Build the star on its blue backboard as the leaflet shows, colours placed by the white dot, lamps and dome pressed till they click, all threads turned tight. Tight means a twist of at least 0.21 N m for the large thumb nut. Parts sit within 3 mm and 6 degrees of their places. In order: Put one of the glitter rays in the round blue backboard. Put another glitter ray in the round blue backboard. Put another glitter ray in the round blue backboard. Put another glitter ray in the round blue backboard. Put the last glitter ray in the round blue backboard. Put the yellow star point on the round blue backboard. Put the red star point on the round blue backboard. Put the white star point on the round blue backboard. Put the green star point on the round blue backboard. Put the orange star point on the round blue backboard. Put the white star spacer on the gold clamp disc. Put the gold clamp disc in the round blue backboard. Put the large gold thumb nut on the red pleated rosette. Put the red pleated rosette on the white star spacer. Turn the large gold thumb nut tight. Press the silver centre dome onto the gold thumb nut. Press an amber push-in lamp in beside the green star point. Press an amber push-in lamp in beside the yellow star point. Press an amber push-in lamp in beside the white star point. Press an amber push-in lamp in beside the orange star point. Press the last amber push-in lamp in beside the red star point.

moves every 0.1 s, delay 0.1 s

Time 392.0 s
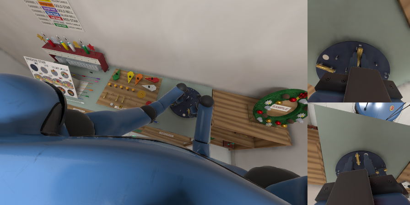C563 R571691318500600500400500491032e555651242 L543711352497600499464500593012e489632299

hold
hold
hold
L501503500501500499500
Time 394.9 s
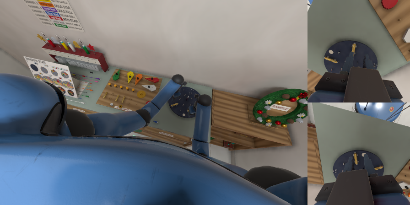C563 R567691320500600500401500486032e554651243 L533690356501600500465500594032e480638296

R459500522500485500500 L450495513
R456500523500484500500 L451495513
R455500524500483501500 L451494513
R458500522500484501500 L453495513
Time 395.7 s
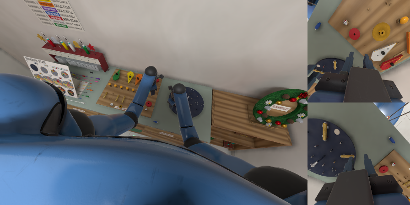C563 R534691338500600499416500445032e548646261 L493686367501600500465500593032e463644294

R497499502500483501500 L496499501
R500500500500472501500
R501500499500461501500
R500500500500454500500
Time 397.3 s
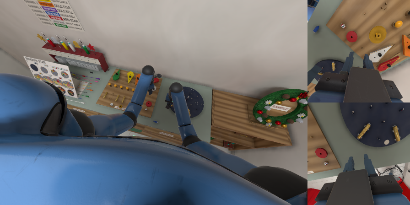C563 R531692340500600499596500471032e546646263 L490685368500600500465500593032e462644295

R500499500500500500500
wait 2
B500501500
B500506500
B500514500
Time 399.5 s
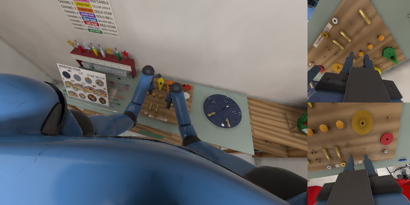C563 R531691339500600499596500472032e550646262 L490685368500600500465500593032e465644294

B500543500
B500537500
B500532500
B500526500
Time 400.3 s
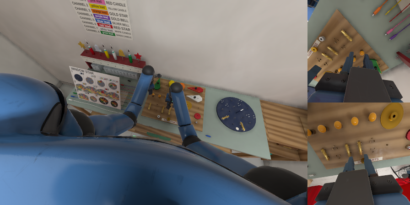C563 R531691339500600499596499472032e548646262 L490685368501600500465500593032e463644294

hold
hold
hold
hold
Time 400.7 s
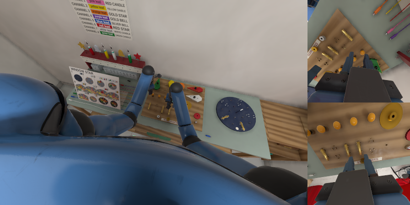C563 R530691340500600499596500472032e546646263 L489685368500600500465500594032e461644295

hold
hold
hold
hold
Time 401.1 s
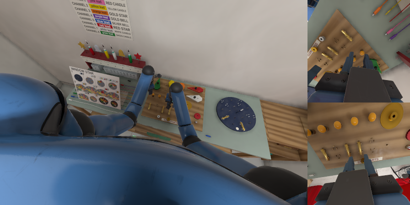C563 R531691340500600499596500472032e547646263 L490685368500600500465500593032e462644295

R500505500e500505500 L500505500e500505500
R500513500e500513500 L499513500e500513500
R500517500e500519500 L499518500e500519500
R500516500e500518500 L500516500e500518500
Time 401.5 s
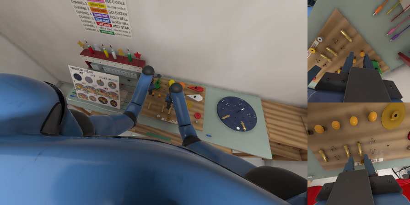C563 R531692340500600499596500472032e546644263 L490686368500600500465500594032e462643295

R500510500e500511500 L501509500e500511500
hold
hold
hold
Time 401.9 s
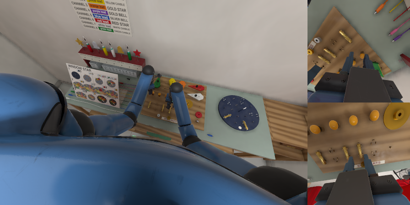C563 R531691340500600499596500472032e546646263 L490685368500600500465500593032e462644295

hold
hold
R500505500 L500501500500510500500
R501511500 L500500500500522500500
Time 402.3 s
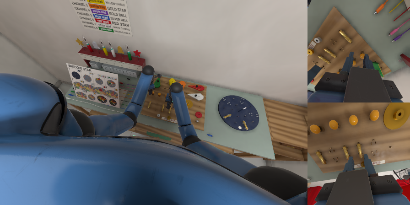C563 R531692340500600499596500472032e546646262 L490685368500600500470500596032e462644295

R502519499 L500500500500533500500
R503523499 L500499500500542500500
R503520499501500500500 L500499500500547500500
R502513499 L500500500500548500500
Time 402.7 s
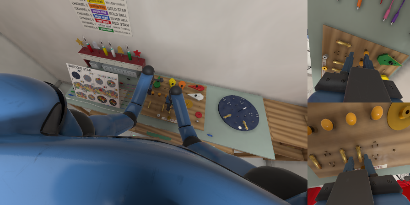C563 R532701339500600500596500472032e547646261 L490685368500600500530500595032e462644295

R501506499 L500500499500547500500
R500502500 L500500499500547500500
L500500500500547500500
L500500500500545500500
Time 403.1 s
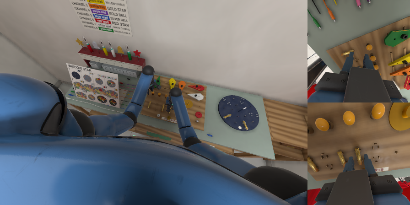C563 R532703339500600500596500472032e547646261 L490685368500600500581500559032e462644295

L500499500500537500500
R500499500 L500500499500527500500
L499502496500517500500
L499505491500510500500
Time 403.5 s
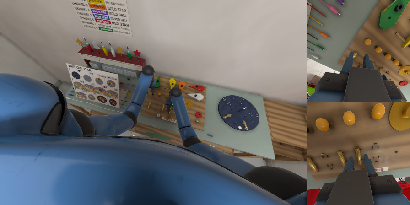C563 R532703339500600500596500472032e547646261 L490685367500600500599500513032e462644295

L499509484500511500500
L499512477500514500500
L498516474500516500500
L498519475500516500500
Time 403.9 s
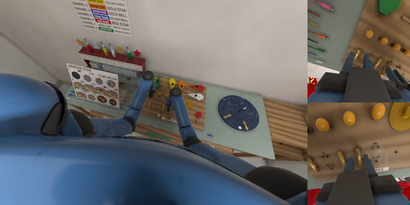C563 R532703339500600500596500472032e547646261 L489691358500600500599500490032e459647285

L498523479500514500500
L499525483500511500500
L499521490500506500500
L500514496500502500500
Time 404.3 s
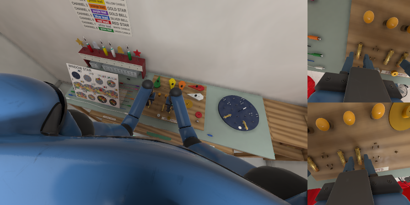C563 R532703339500600500596500472032e547646261 L489700351500600500597500474032e457649279

L500507499500501500500
hold
hold
hold
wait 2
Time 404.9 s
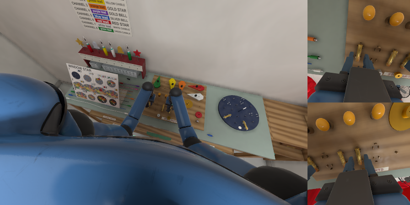C563 R532703339500600500596500472032e547646261 L488703350500600500596500473032e456649277

hold
R499503499500499500500 L500503500
R499507499 L501506501
R499511499 L501510501
R499514499 L500513501
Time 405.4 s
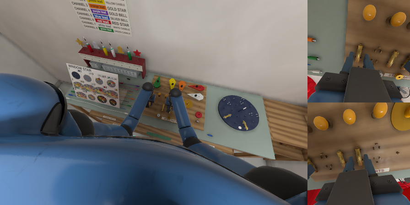C563 R532705339500600500596500473032e547646261 L489705351500600500596500473032e456649278

R500512499500499500500 L500512501
R500508499 L500508500
R500504500 L500504500
hold
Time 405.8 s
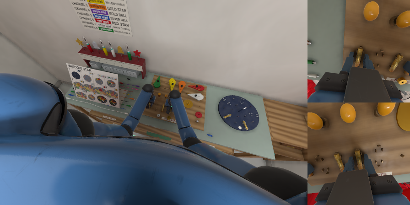C563 R532710339500600500597500474032e547646260 L489710351500600500596500473032e456649278

hold
R500499500500500500468 L500499500500500501468
hold
hold
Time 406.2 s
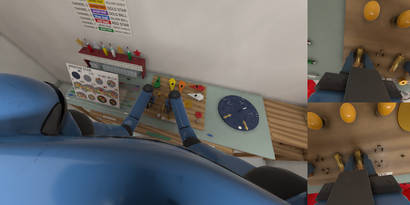C563 R532710339500600500597500474032e547646261 L489710351499600500596501473032e457649278

hold
hold
hold
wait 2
R500494499 L500494500
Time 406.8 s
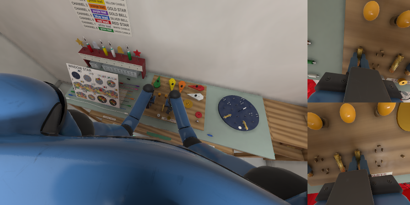C563 R532710339500600500597500474012e547646261 L489710351499600500596501473012e457649278

R500487499 L500487500
R500478500 L500478499
R500470501500501500500 L499472500500499500500
R501466507500503500500 L497473502500495500500
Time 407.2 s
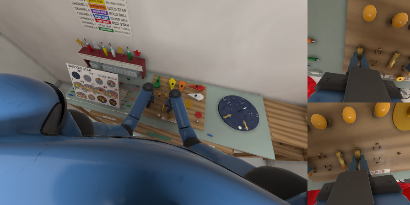C563 R532704339500600500597500474012e547646260 L489704351499600500596501473012e457649278

R502466514499504500500 L495477504500491500500
R503468520499506500500 L493482506500487500500
R504472523500508500500 L492486508500484500500
R504480519500506500500 L492490508500483500500
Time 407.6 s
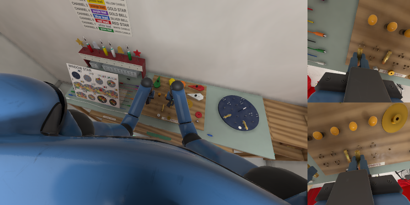C563 R532689344500600500595500468012e546644267 L487694353500600500599501486012e457649280

R502487512500506500500 L491491508500483500500
R501494505500512500500 L491492508500483500500
R500498501500521500500 L491492507500483500500
R500500500500532500500 L491493507500483500500
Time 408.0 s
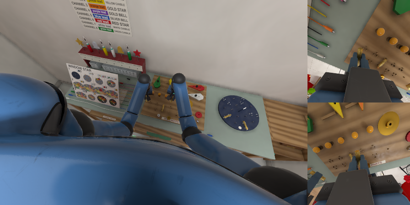C563 R534683350500600500589500455012e546641273 L483690356500600500599500512012e457648283

R500500500500542500500 L491493508500483500500
R500500500500546500500 L491493508500483500500
R500500500500546500500 L491493508500483500500
R500500499500546500500 L491493508500484500500
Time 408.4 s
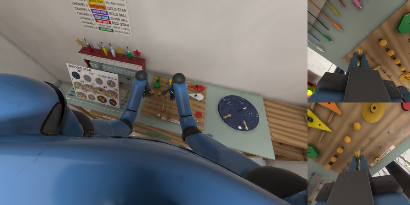C563 R534683350500600500549500413012e546641273 L479687360500600500593500538012e456647286

R500499499500545500500 L491493508500484500500
R500499500500537500500 L493494506500486500500
R500500500500526500500 L495495504500489500500
R500500500500514500500 L497497502
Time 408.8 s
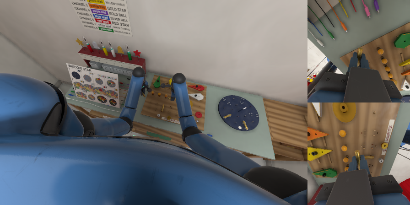C563 R534683350500600500487500401012e546641273 L475684363500600500581500559012e456647289

L499499501
hold
hold
hold
B500496500
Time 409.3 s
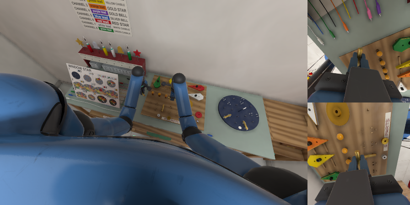C563 R534683350500600500474500403012e546641273 L474683364500600500578500562012e456646289

B500490500
B501483500
B501475500
B502468500
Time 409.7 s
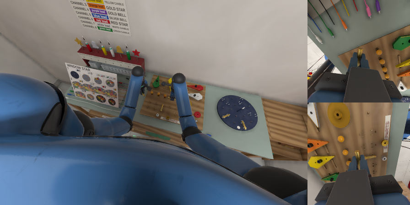C563 R534683350500600500475500403012e548641273 L475683364501600500578500562012e457646289

B502462501
B502457501
R500500499500501500500 B502451500
B503446500
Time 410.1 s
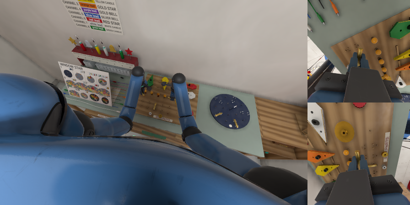C563 R534683350500600500475500403012e546641273 L474683364500600500578500562012e456646289

B503443501
R502500500 B502440500
B502437500
B503434501
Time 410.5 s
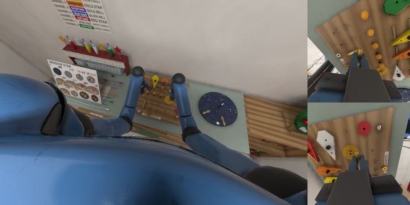C563 R534683350500600500474500403012e550641272 L474683364500600500578500562012e460646288

B504433501
B503433500
L501500500500499500500 B503435500
B503435500
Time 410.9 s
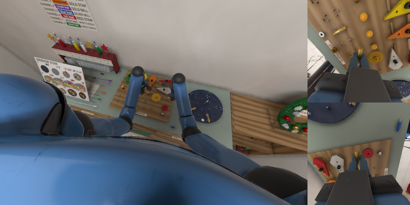C563 R534683350500600500474500403012e546641273 L474683364500600500578500562012e456646289

B503437501
B503440501
B503445500
B502449500
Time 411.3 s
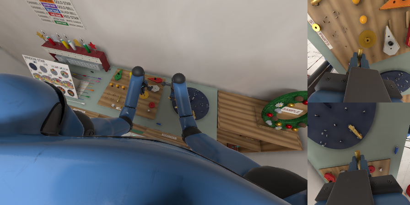C563 R533683350500600500474500403012e548641273 L474683364500600500578500563012e458646289

B502454500
B502459500
B502465500
B501472501
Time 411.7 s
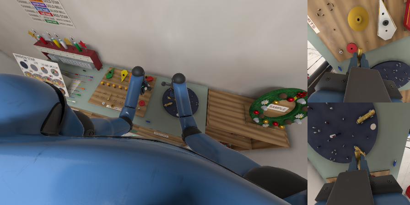C563 R533683350500600500474500403012e545641273 L474683364500600500578500563012e455646289

B501478501
B501485500
B500493500
hold
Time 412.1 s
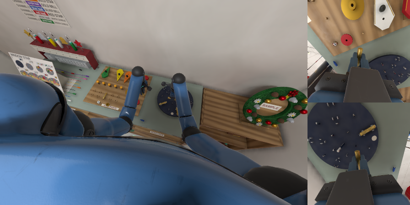C563 R533683350499600500474500403012e545641273 L474683364500600500578500563012e455646289

B500499500
hold
B500497500
B500496500
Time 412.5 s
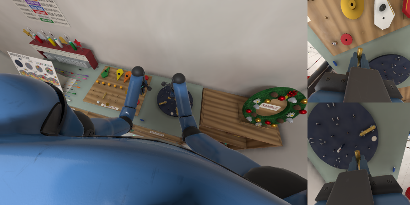C563 R534683350500600500474500403012e547641273 L475683364500600500578500563012e457646289

B501495500
B501495500
B500494500
B500493500
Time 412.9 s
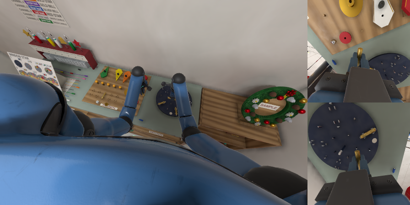C563 R533683350500600500474500403012e546641273 L474683364500600500578500563012e456646289

B500492500
B500492500
B500491500
B501491500
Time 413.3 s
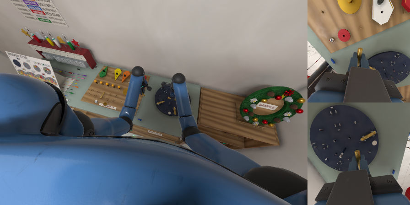C563 R534683350500600500474500403012e547641273 L474683364500600500578500563012e456646289

B501490500
B501490500
B500490500
B500490500
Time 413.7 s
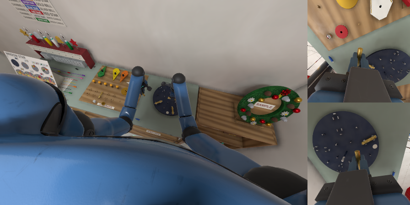C563 R534683350500600500474500403012e546641273 L474683364500600500578500563012e456646289

B500489500
B501489500
B501490500
B501490500
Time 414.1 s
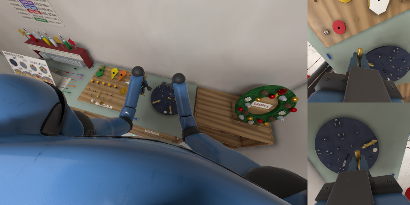C563 R534683350500600500474500403012e546641273 L474683364500600500578500563012e456646289

B500490500
B500490500
R500499499 B500490500
B501491500
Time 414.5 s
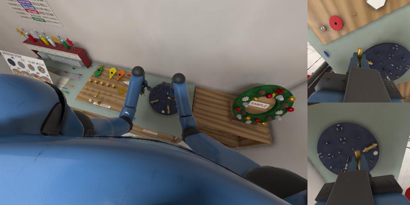C563 R534683350500600500474500403012e546641273 L474683364500600500578500563012e456646289

B501492500
B500492500
B500492500
B500494500
